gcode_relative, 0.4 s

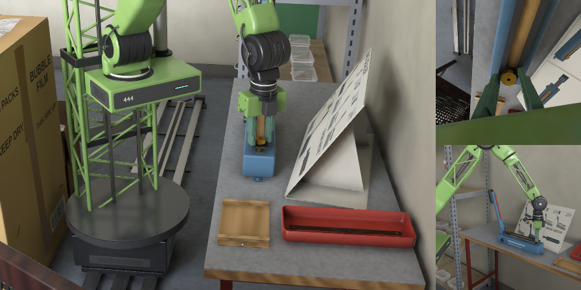R 791 -1 83, -1 0 -100, 15 99 0, 36. Base. Camera 1802 -841 757, -72 51 -46, 57 82 2

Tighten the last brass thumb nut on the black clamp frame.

G91 G1 X0.5 Y0.1 Z0.2 A0.0 B0.0 C34.8 S35.9
